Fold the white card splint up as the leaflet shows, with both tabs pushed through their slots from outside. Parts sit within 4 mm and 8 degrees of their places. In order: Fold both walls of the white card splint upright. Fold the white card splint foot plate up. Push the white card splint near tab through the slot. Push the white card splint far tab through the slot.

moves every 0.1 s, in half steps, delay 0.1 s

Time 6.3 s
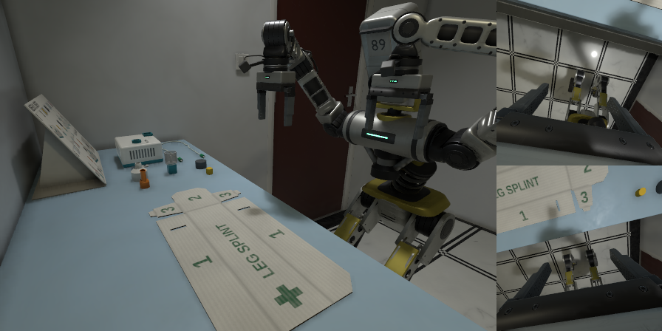C519 R521531436500600500450500586110e548492501 L587533406500600500449500586110e649494372

hold
B504500500
B513500501
B525500503
B537500504
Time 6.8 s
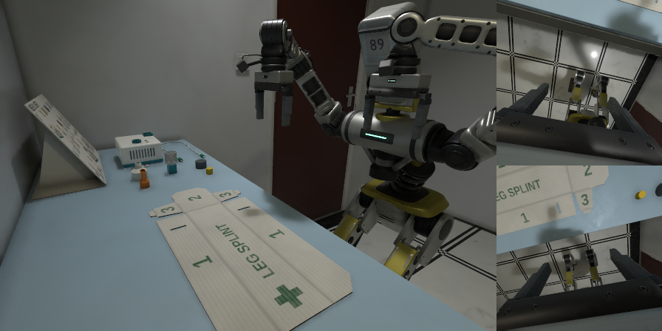C519 R518531434500600500449500586110e546492500 L584533404500600500449500586110e647494371

B547500504
B555500505
B560501506
B563501506
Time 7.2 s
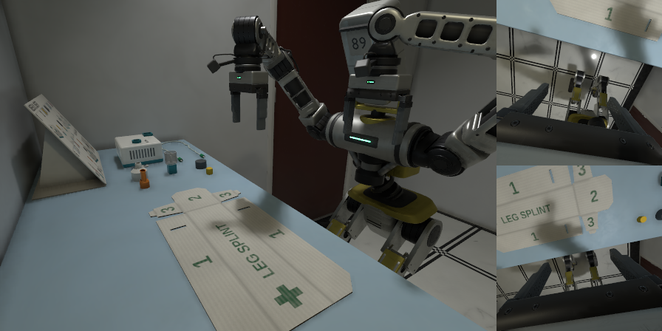C519 R500531421500600500448500586110e528492489 L567533392500600500448500585110e631494361

B563500506
B560500506
B554500506
B547500505
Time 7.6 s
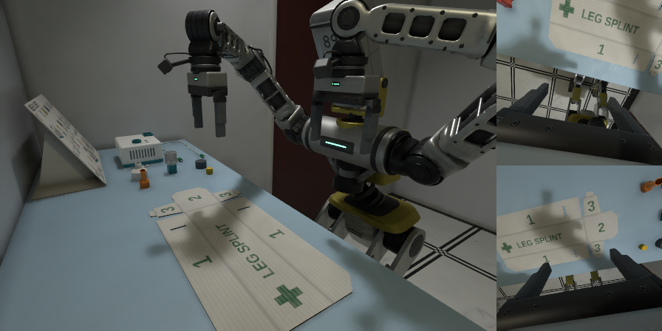C519 R477531405500600500447500585110e505492473 L545533377500600500446500584110e610494347

B537500504
B526500502
B513500501
hold
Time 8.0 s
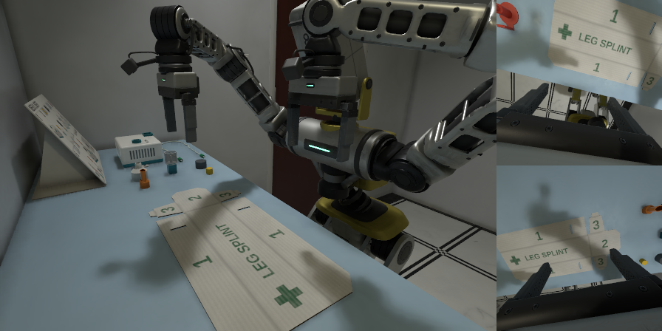C519 R465531396500600500446500584110e490492462 L533533369500600500446500584110e597494338

hold
hold
hold
hold
hold
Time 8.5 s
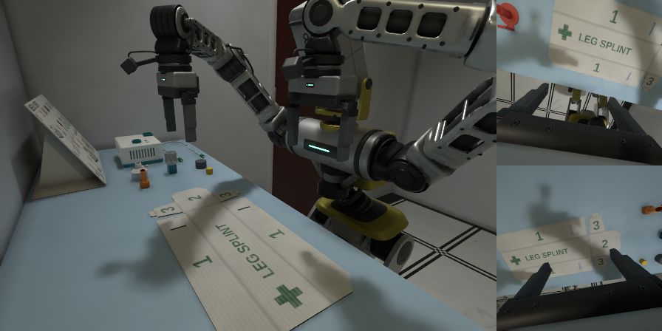C519 R466531396500600500446500584110e489492462 L533533369500600500446500584110e596494338

R523530501 L496502500500484500500
R547562501500502500500 L491506499502466501500
R560586503 L488514500501454503500
R563602502500502500500e498496518 L488522500501446503500e495502497
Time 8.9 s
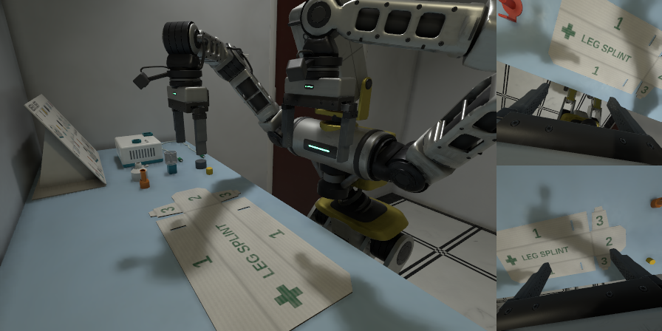C519 R472540396500600500446500584110e489492465 L532534369500600501432499573110e596494338

R557614503500504500500e498500506 L487532499501440503500e494506494
R551616502e493508493 L485542498501438503500e490512489
R538612503e489514484 L486552500501438503500e489512488
R528600501e490516479 L486558500501438503500e486518484
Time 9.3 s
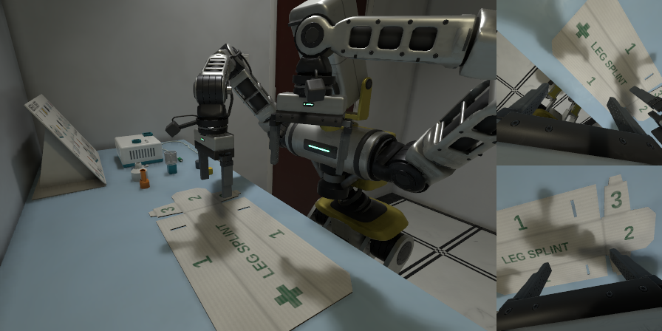C519 R484565396499600500448499585110e488492467 L529542369498600500407498536110e595495337

R516574501e491516480 L487564499501438503500
R509550501e492512486 L487568499501440503500
R504526500500502500500 L488572500501440503500
L488576500501440503500e478516486
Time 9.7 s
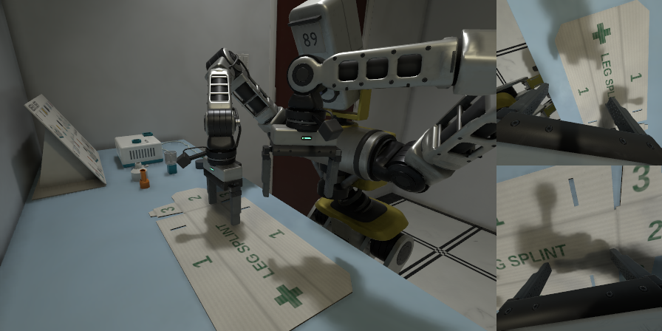C519 R488580397500600500448500586110e486495462 L526556368496600498401496490110e592497335

L488580500501446503500e470522483
L488580500501456503500e472514492
L493566500501468503500e477506499
L496548500501480503500
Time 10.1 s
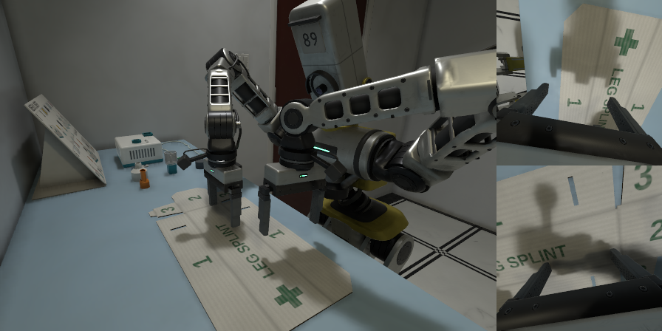C519 R488580397500600500449500586110e486495462 L523574368495600497411495454110e586500333

L497524501499490502500
L500506500
hold
hold
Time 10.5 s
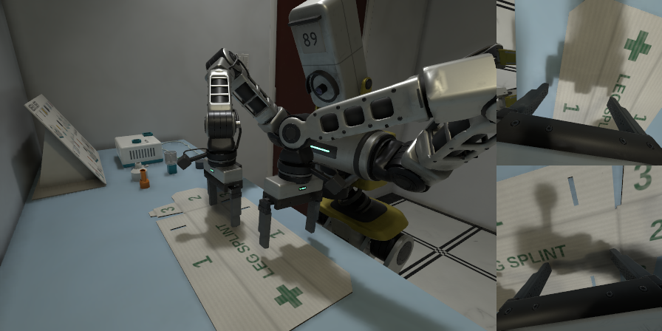C519 R488580397500600500449500586110e486495462 L523578368495600496415494448110e583500333

R500502500 L500500500
R500516500
R500530500
R500532500
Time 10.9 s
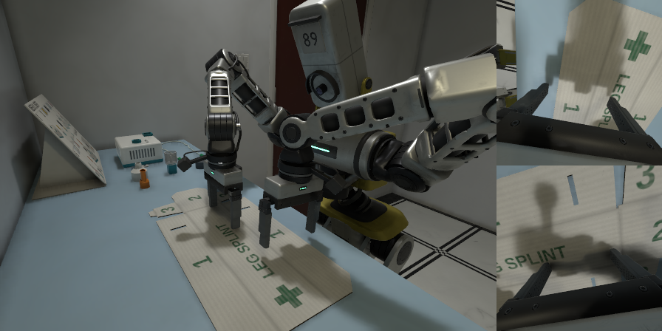C519 R488583397500600500449500586110e485496461 L523578368495600496415493448110e584500333

R499530502
R499532502
hold
hold
hold
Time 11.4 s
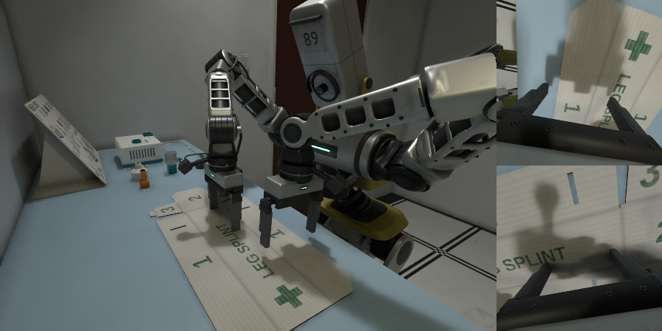C519 R488583396499600499449500586110e485496461 L523578368494600496415493448110e583500333

L493514496503500499500
R499536502 L488526492
R499538502 L486528491
R499540502 L486522491
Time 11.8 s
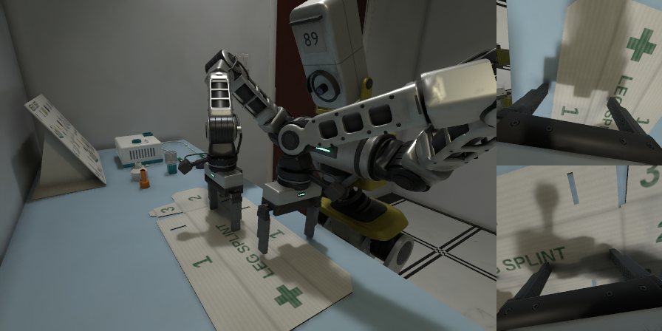C519 R488583396499600499449500586110e485497461 L522582368495600497415494448110e582502332

L483512489
L476508485
L476508482
L480506483
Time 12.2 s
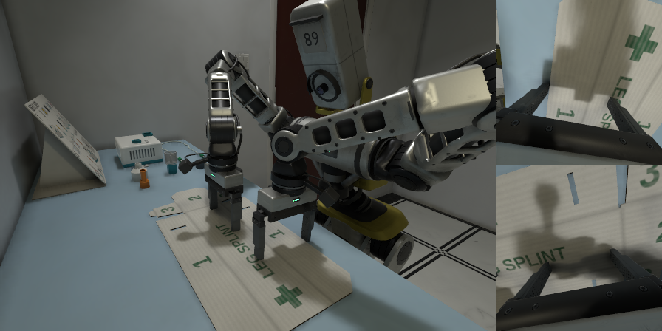C519 R488583396499600499449500586110e485497461 L520583366497600498414497448110e579503332

L482502484e502514489
L484500485e503516488
L486496489
L488494492
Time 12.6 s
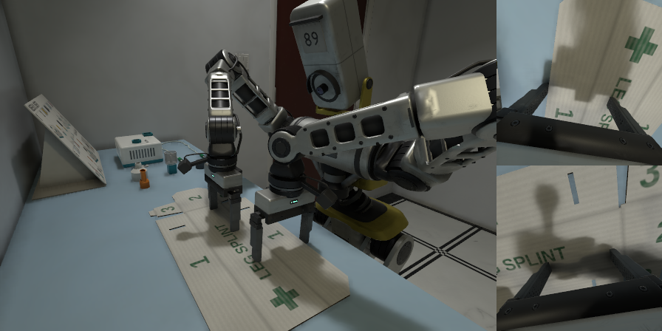C519 R487583396499600499451500587110e485497461 L519583365497600499414497449110e579506330

L490490494
L490488494
L488486492
L488484492
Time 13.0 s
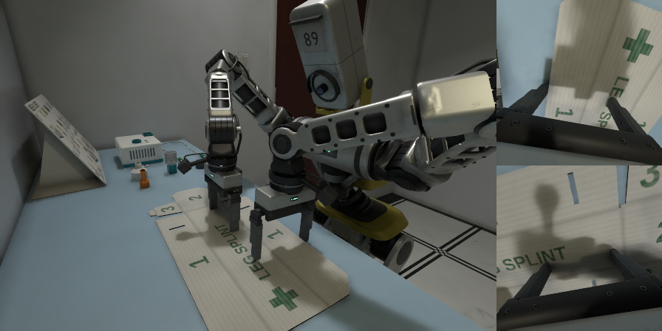C519 R487583396499600499451500587110e485497461 L519581365496600498414496449110e580505330

R502542504 L486478491
L485472490
L480466487
L472462485
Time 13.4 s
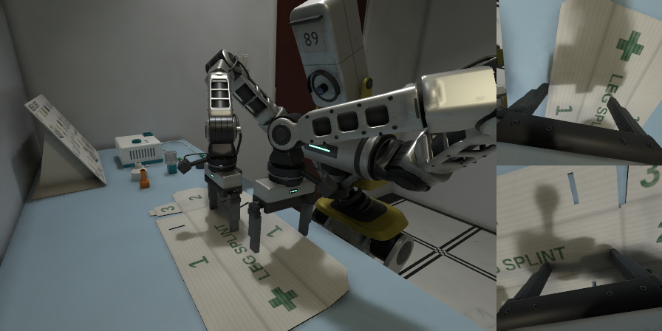C519 R487583396499600499451500587110e485496461 L518577364496600498414495449110e581505330

L463462479
L457462475
L447470468
L443482464
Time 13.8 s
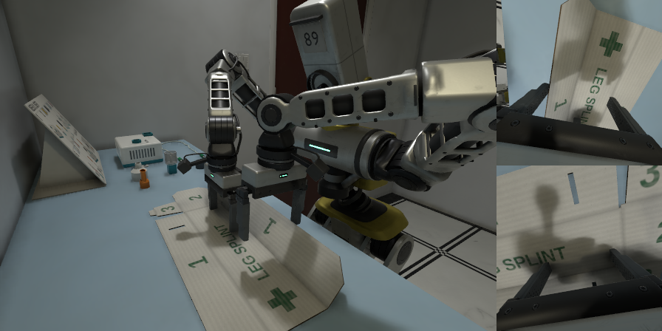C519 R487583396498600499451500587110e485496460 L511567360497600499414497449110e578503332

L438496460e469502511
L441506462e469502511
L460498477
L482484491
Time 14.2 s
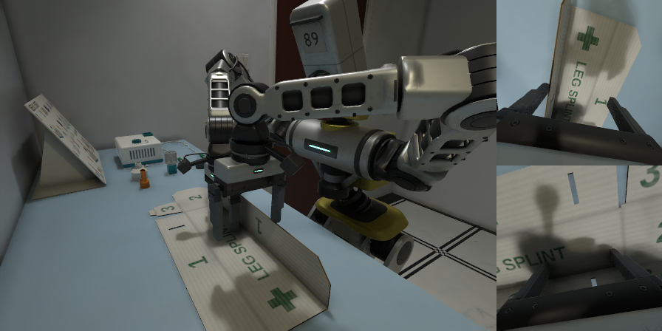C519 R487583396499600499451500587110e485497461 L501564355497600499414497448110e571504334

R503542507502492497500 L489480495499500502500
L484488492503500495500
L463510479505500492500
L445532467506500490500
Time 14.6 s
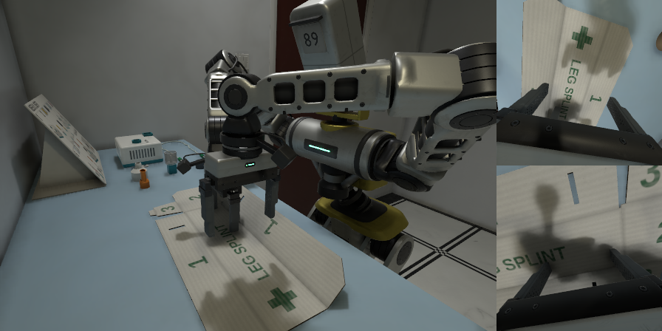C519 R487583396499600499451500587110e485497461 L499561354499600500414499448110e570503335

L442556465504500490500
L452568472503500492500
L470564481
L483552489
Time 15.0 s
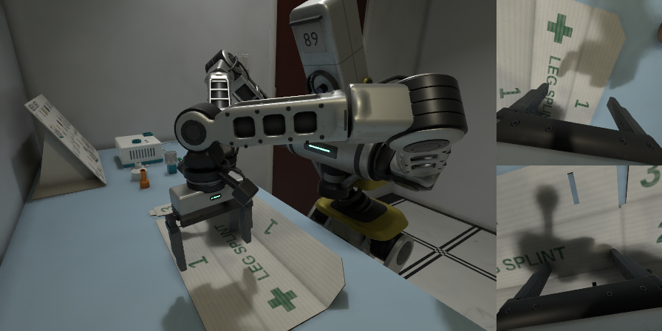C519 R487583396499600499451500587110e485497461 L488575347506600504415507448110e556513336

L492530495
hold
hold
hold
hold
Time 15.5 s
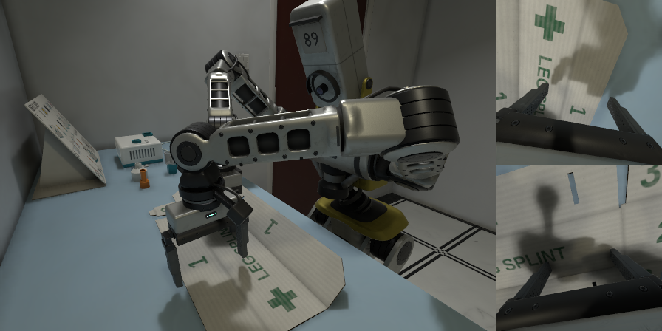C519 R487583396499600499451500587110e485497461 L487578346505600503415506448110e555515336

hold
L496504500
hold
L497504498
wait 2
L493518500501504498500e492502505
L490530501501508498500
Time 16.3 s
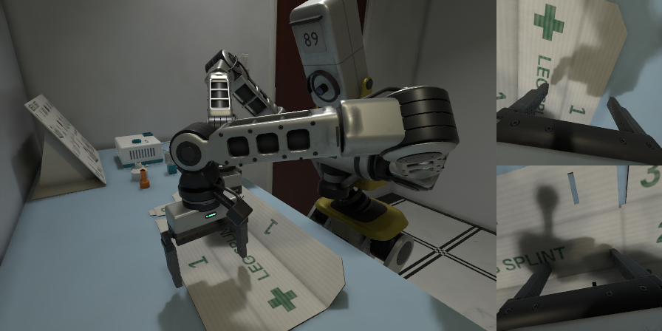C519 R487583396499600499451500587110e485497461 L487578346505600503415506448110e555515336

L496530502
L503522502
L510512506
L518510509
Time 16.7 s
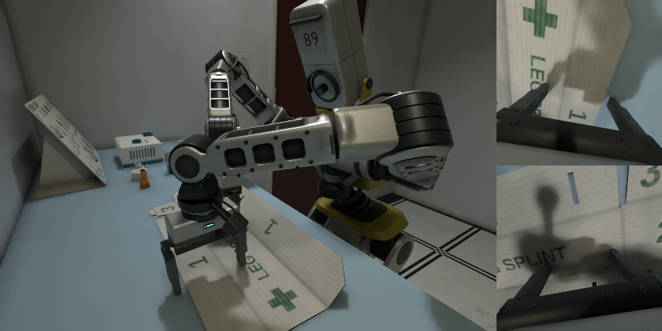C519 R487583396499600499451500587110e485497461 L486583347505600503413505451110e554516336

L519510507
L517508504
L513506501
L509502501503500495500
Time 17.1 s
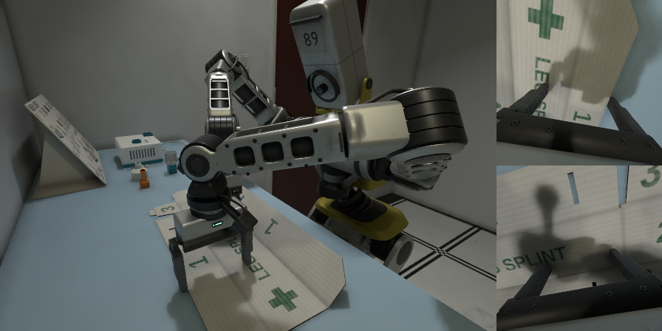C519 R487583396499600499451500587110e485497461 L489583348503600502413504451110e556515334

L506500502
L503496502
L502494501
L502492501
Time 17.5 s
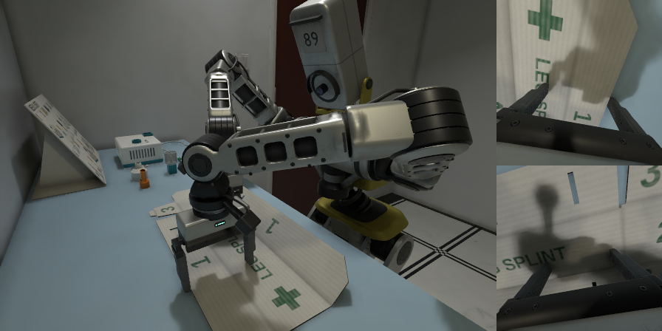C519 R488583396499600499450500586110e485497461 L490582348504600503413505451110e557515334

L502488501
L503484502
L505480503
L507476504
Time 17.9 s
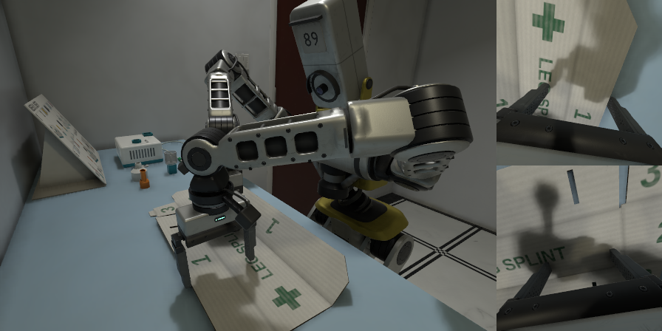C519 R488583396499600499449500586110e485497461 L490580348505600503413506451110e557514334

L512470508
L515464510
L523464512503500495500
L530464517505500492500
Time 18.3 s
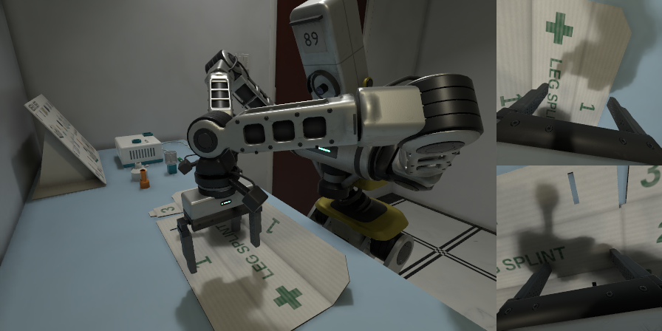C519 R488583396499600499449500586110e485497461 L493573350505600503413506451110e560511335

L537468521506500490500e518478505
L542474524506500487500
L544484523507500485500
L544494523509500486500
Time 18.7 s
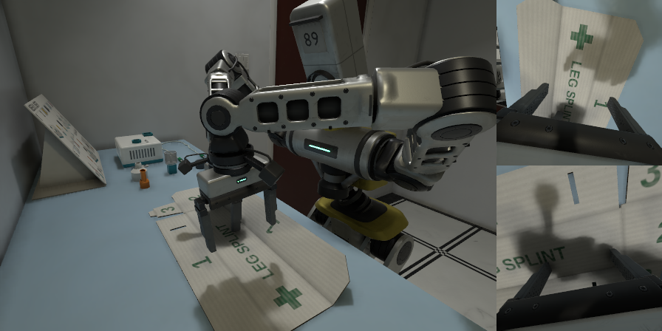C519 R488583396499600499449500586110e485497461 L502566355512599507414514452110e565507335

L543506525509500486500
L540516523506500487500
L537522524504500490500
L533526523501500498500
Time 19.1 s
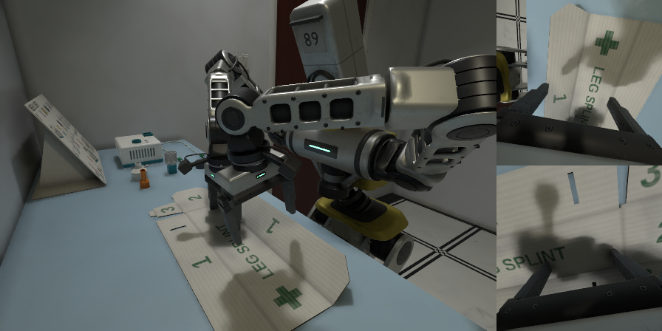C519 R488583396499600499449500586110e485497461 L512566360521597512415524453110e569507333

L523526517495500511500e530492493
L510524506488500523500
L499520502485500528500
L487520494485500528500
